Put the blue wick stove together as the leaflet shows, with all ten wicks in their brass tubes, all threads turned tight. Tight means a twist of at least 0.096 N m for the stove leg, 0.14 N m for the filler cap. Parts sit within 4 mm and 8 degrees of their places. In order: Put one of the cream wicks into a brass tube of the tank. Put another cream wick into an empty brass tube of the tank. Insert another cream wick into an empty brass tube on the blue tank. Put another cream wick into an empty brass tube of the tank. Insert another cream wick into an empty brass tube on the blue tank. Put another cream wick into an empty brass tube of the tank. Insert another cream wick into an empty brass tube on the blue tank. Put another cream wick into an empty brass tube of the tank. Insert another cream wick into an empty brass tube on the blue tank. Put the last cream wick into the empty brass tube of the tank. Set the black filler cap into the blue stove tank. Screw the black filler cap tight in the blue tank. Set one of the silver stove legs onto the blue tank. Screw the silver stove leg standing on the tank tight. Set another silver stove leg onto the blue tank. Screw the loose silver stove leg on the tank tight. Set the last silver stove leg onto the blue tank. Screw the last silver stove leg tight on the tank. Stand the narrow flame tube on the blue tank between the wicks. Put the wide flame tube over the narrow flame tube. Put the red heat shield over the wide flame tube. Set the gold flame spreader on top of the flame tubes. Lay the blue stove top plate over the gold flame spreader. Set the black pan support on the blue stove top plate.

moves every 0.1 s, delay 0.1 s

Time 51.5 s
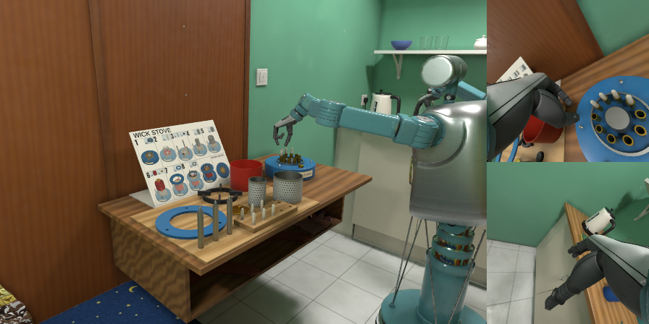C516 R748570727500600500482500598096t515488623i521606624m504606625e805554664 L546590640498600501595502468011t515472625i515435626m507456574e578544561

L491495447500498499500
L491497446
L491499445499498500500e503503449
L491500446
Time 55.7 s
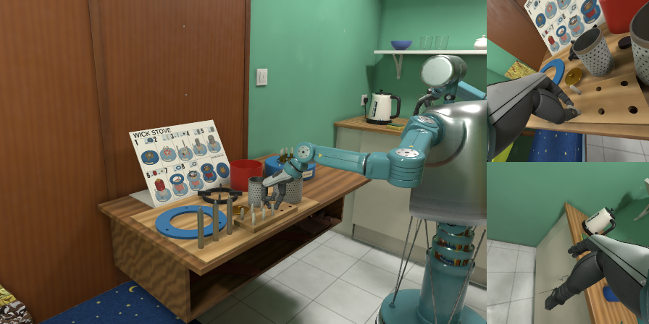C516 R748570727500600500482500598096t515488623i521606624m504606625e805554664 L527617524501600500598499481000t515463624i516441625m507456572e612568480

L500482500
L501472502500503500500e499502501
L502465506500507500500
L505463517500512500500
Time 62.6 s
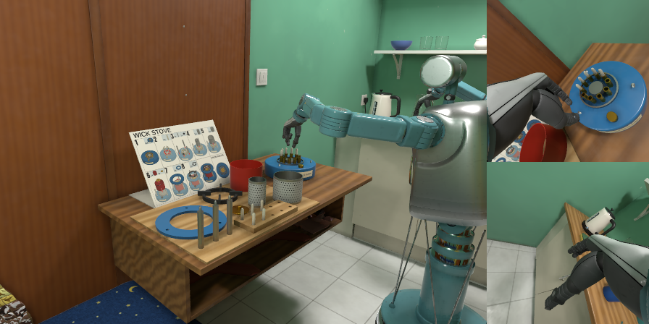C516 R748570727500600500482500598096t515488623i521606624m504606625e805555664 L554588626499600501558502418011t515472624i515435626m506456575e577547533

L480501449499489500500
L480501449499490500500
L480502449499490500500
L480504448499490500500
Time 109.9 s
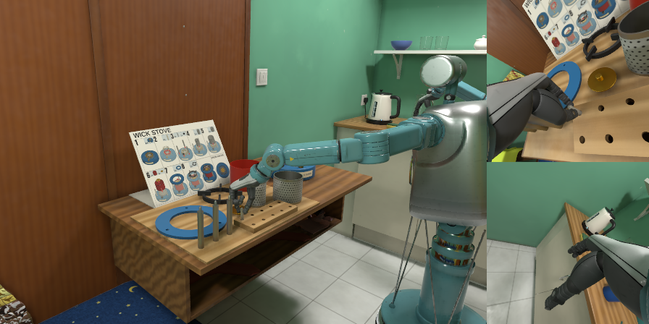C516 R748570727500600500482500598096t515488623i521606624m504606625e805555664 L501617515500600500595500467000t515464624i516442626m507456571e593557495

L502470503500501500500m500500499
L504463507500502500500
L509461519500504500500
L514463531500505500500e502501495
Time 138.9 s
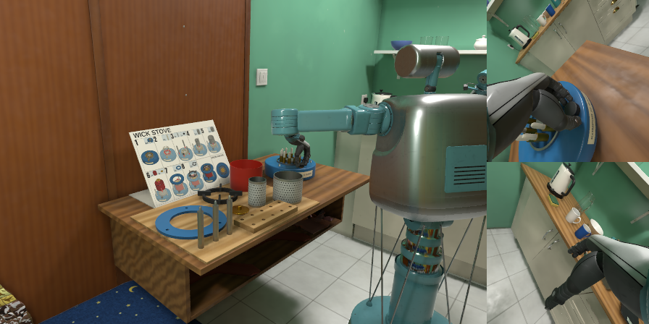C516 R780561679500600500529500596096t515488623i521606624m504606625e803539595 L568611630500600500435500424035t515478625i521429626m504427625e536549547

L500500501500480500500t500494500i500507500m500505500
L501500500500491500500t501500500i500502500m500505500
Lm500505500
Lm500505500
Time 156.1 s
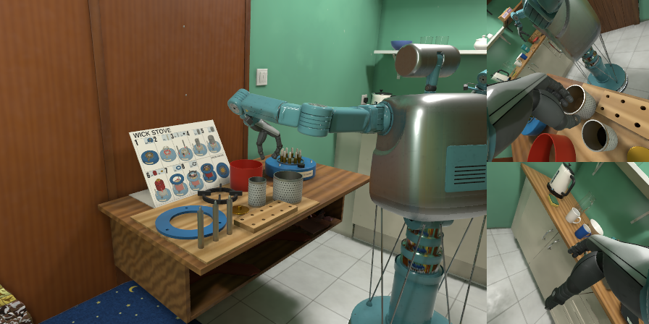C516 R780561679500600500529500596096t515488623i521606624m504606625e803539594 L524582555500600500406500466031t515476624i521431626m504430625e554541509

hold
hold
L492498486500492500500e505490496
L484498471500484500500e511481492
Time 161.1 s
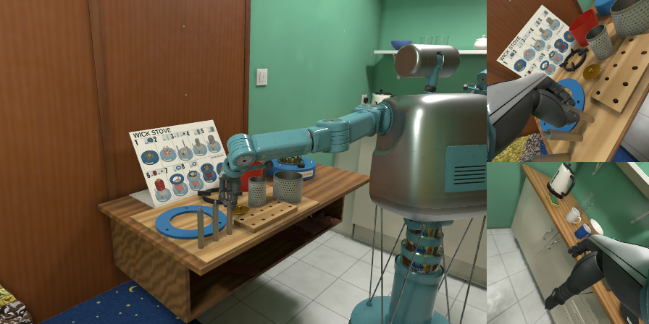C516 R780561680500600500529500596096t515488623i521606624m504606625e803539595 L492604499500600500544500410013t515470625i521443626m504443626e565550497

Lt501488496m500503498
Li499509497m500504499
Lm500504499
Lt501488497
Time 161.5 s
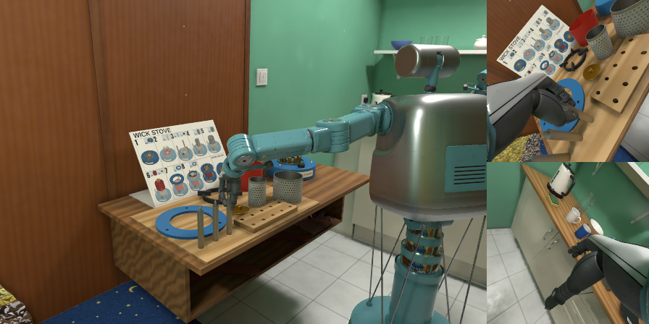C516 R780561679500600500529500596096t515488623i521606624m504606625e803539595 L492604499500600500544500410010t515467624i521444626m504441625e565550497

hold
Lt502487496
Li499510496
Lt502486496m501504498
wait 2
L500491500t502485495
L500482501500499500500i499510496
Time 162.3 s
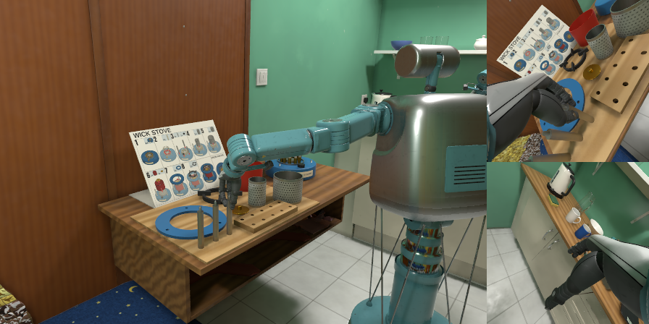C516 R780561679500600500529500596096t515488623i521606624m504606625e803539595 L492604499500600500544500410010t515468624i521444626m504442625e565550497

L501473505500495500500
L502467511500491500500t502484495i499512496m500505498
L503466525500488500500e524470487
L504470537500487501500
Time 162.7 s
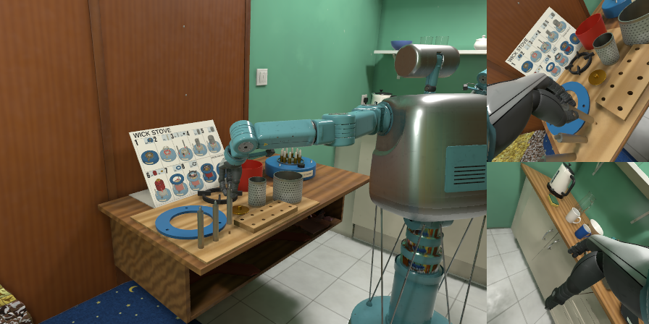C516 R780561679500600500529500596096t515488623i521606624m504606625e803539595 L492594501500600500550500413010t515467624i522444626m504441625e569544495

L506479540501490500500e520485491
L506486536501493500500e511523491
L504489532501493500500e504541494
L505487536500491501500e502531497
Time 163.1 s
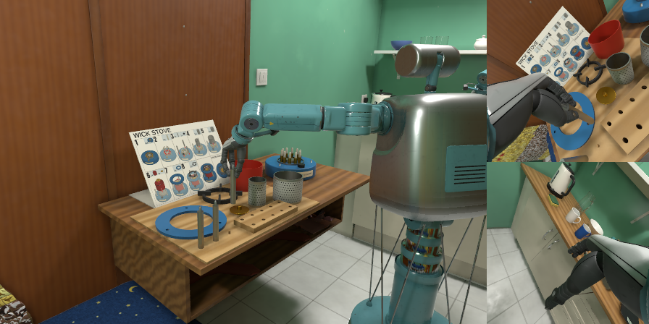C516 R780561680500600500529500596096t515488623i521606624m504606625e803539594 L494584517500600500562500421009t515467624i522445626m504441625e577540490

L508486546500491500500e502509499
L510487552501491500500e498492501
L510489554501492500500e496485503
L511490554501492500500e492482505
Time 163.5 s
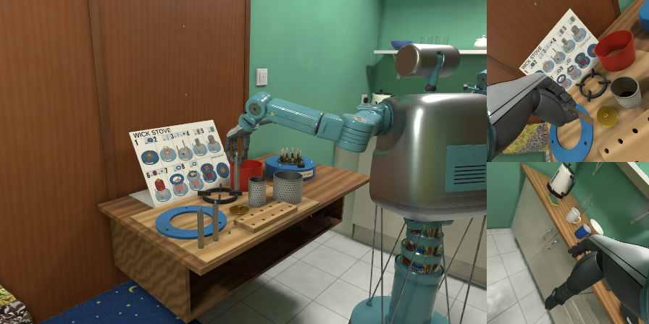C516 R780561680500600500529500596096t515488623i521606624m504606625e803539594 L497579535499600500572501430009t515467624i522445626m504441625e577545490

L512491554501492500500e488481508
L513492554500492500500e485480511
L514493554500492500500e481482515
L514494554501493500500e477485519
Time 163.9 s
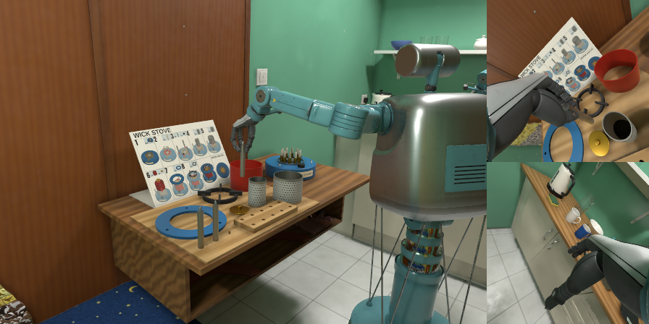C516 R780561679500600500529500596096t515488623i521606624m504606625e803539594 L502575558499600500579501439009t515467624i522445626m504441625e572537493

L515494554501493500500e474487522
L515495553501493500500e471489527
L516496553501493500500e469492532
L517497553500493500500e467496537
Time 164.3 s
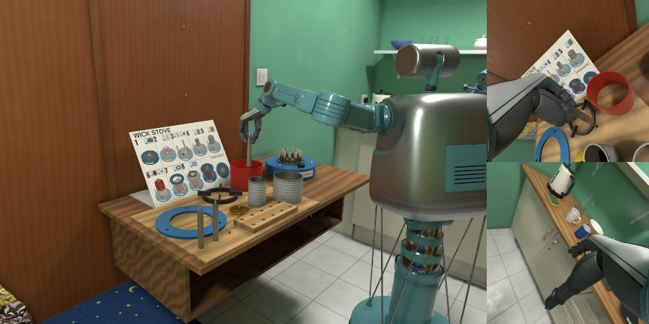C516 R780561679500600500529500596096t515488623i521606624m504606625e803539594 L508572581498600500585501447009t515467624i522445626m504441625e562531502

L518497553500492500500t503484495i498512495e466501542
L519497553501492500500e466508548
L519498553501493500500e467517554
L520499552500493500500
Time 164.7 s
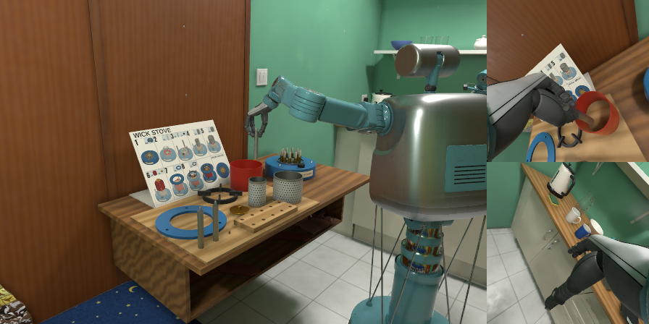C516 R780561679500600500529500596096t515488623i521606624m504606625e803539594 L516571604498600500590501457009t515467624i521444626m504442625e547531520

L521500552500493500500
L521500552500493501500
L522501552500492501500
L522503548500492500500e501528571
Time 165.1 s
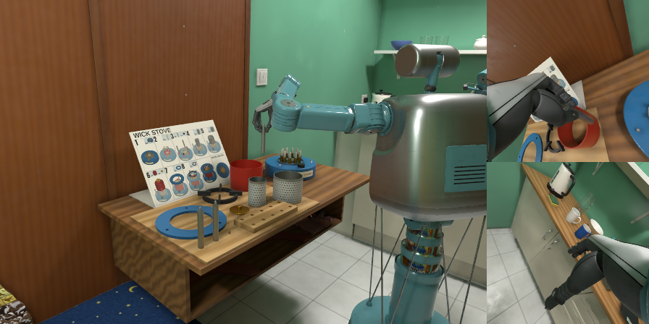C516 R780561679500600500529500596096t515488623i521606624m504606625e803539595 L524571626498600500594502467009t515467624i521444626m504442625e536545549

L521503543500493500500e506504556
L520502541500494500500e507487544
L522504544500493500500e511482547
L524505548500492501500e516482550
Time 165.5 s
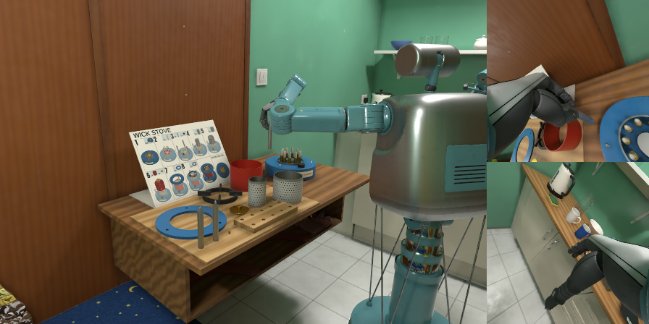C516 R780561679500600500529500596096t515488623i521606624m504606625e803539594 L533572645498600499597501478009t515467624i521444626m504442625e538550575

L526507549500490501500e522485552
L526510547500489500500e527489551
L524514543500487500500e531495549
L521518537500486501500e532496543
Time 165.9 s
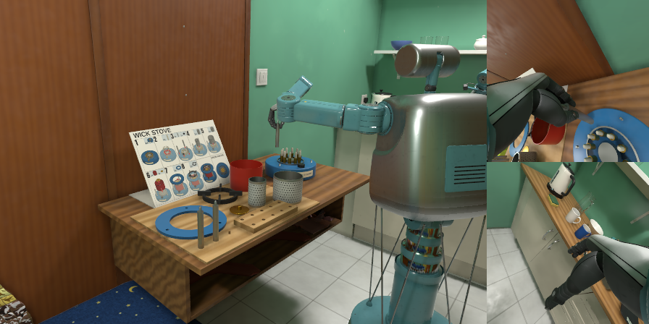C516 R780561679500600500529500596096t515488623i521606624m504606625e803539594 L544575665498600498600502492009t515467624i521444626m504442625e547544597

L515520525501488501500e524497529
L507518513501491500500e514498515
L502515504500495500500e506500506
L501512501e501501501
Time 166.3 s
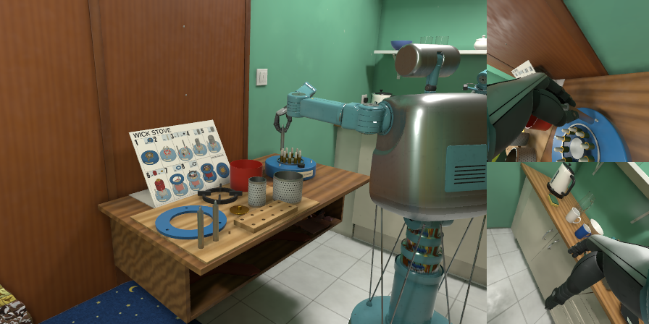C516 R780561680500600500529500596096t515488623i521606624m504606625e803539594 L550583677498600498599502510009t515467624i521444626m504442625e557542610

L500507499e499501499
hold
hold
Li499513494
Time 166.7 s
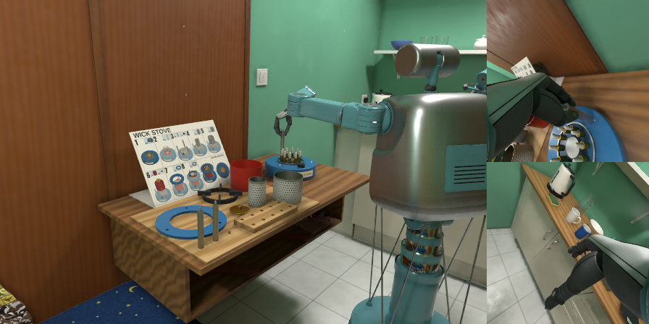C516 R780561680500600500529500596096t515488623i521606624m504606625e803539594 L551586677498600498599503511009t515467624i521444626m504442625e558542610

hold
hold
hold
L499500501502500500500
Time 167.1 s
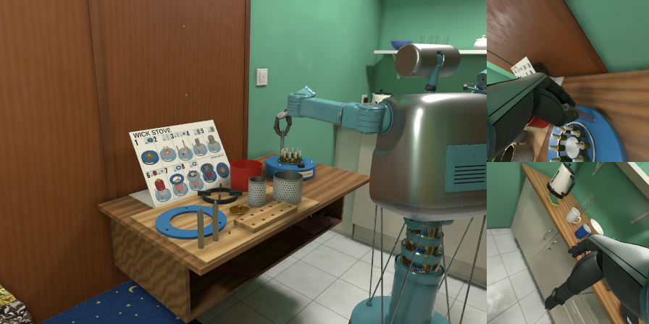C516 R780561680500600500529500596096t515488623i521606624m504606625e803539594 L550586677498600498599503511009t515467624i521444625m504442625e558543610

L498500501503500501500e497497497
L498501500503500501500e496495495
L499500500503500501500e497495497
Le499497499
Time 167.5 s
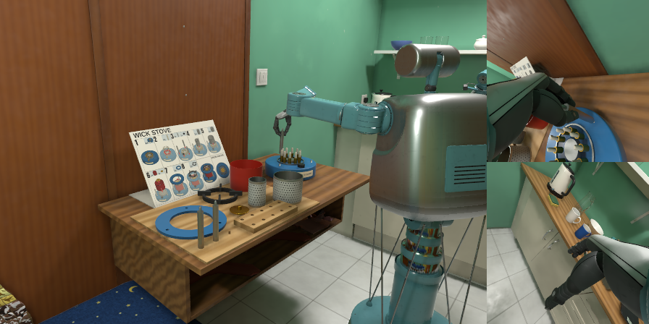C516 R780561679500600500529500596096t515488623i521606624m504606625e803539594 L550586677497600501599503511009t515467624i521444625m504442625e557542609

L500500500
hold
hold
hold
L500500500499500499500
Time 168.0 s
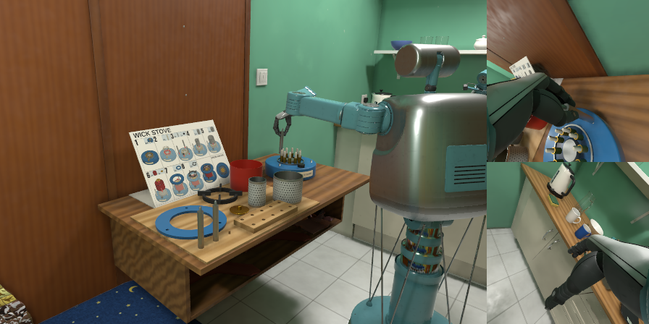C516 R780561680500600500529500596096t515488623i521606624m504606625e803539594 L550586677496600503599504511009t515467624i521444625m504442625e556541609

L500500500498500498500
L500500500498500498500
hold
L500500500499500500500
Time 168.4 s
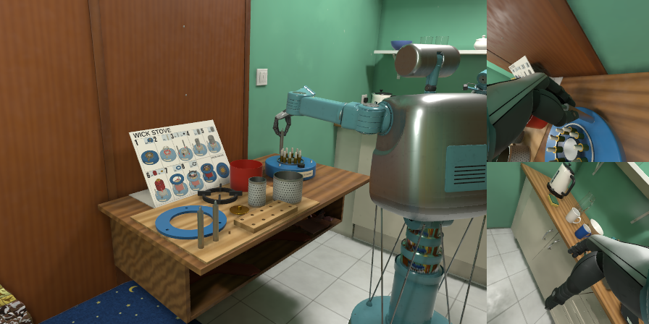C516 R780561680500600500529500596096t515488623i521606624m504606625e803539594 L550587677498600500599502511009t515467624i521444625m504442625e557541609

hold
hold
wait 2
L500502500
L500505500
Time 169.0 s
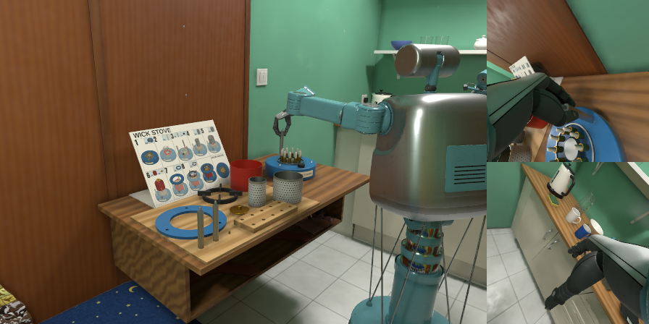C516 R780561679500600500529500596096t515488623i521606624m504606625e803539594 L550587677498600500599502511009t515467624i521444625m504442625e557541609

L500507499
L500506500
L500503500
hold
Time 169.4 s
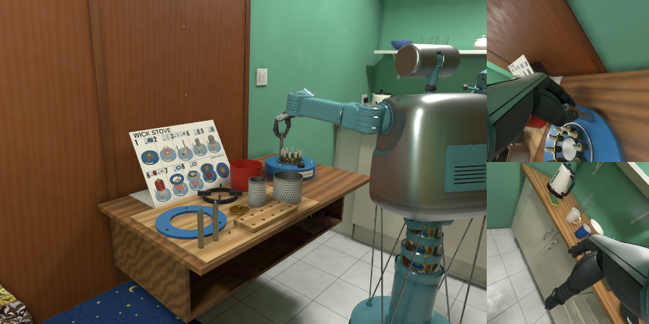C516 R780561680500600500529500596096t515488623i521606624m504606625e803539594 L550589677498600500599502511009t515467624i521444625m504442625e557542609

hold
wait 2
L500500500500511500500t502485496m500503499
L501500500500524500500
L501500500500538499500t501486496i500512495
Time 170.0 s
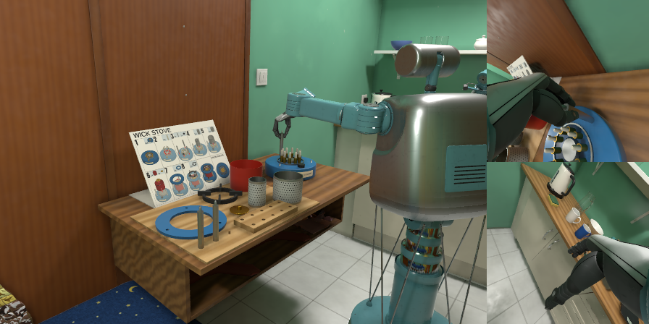C516 R780561680500600500529500596096t515488623i521606624m504606625e803539594 L550589677498600500600502505009t515467624i521444625m504442625e556542608

L501501500500548499500e473498462
L501501499500552500500
L501501499500553500500t502487496
L501501499500554499500i498511496
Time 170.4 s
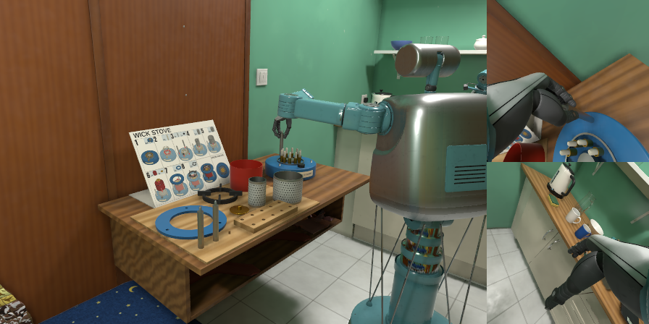C516 R780561679500600500529500596096t515488623i521606624m504606625e803539594 L550589677499600500583501444009t515467625i522445625m504442625e545542594

L500501498500554499500
L500501498501550499500
L499501499501546499500e496502489
L499501499500545499500
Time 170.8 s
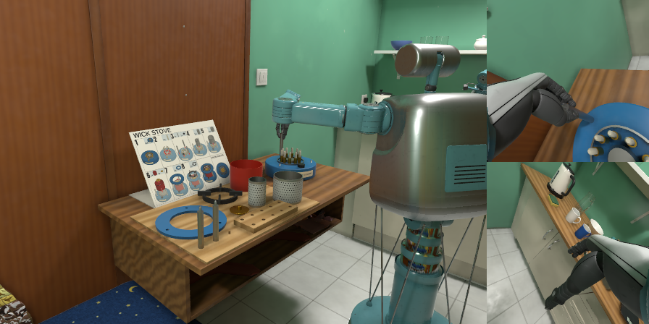C516 R780561679500600500529500596096t515488623i521606624m504606625e803539594 L551589676499600501520501402009t515467624i521445625m504442625e540545581

L499501499500545500500
L498501499500546500500
L498501499500548499500
L498501499500548499500t500491497i499508497m500502499
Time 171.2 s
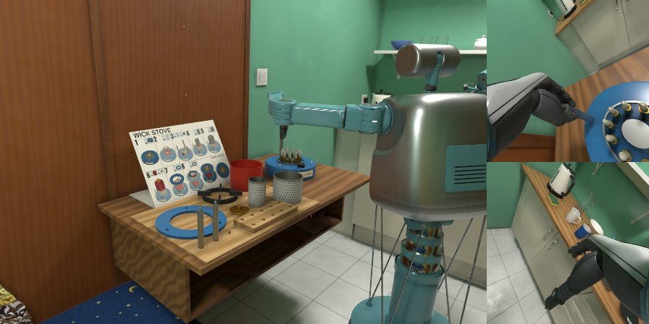C516 R780561679500600500529500596096t515488623i521606624m504606625e803539594 L551589676500600501456501410009t516467624i521445625m504442625e541546584

L498501500500540499500t500497499i500502499m500501500
L499501500499530500500t500501500i500499500m500499500
L499501500499516500500t499501500m500498500
L500501500t499502500i500499500m500498500
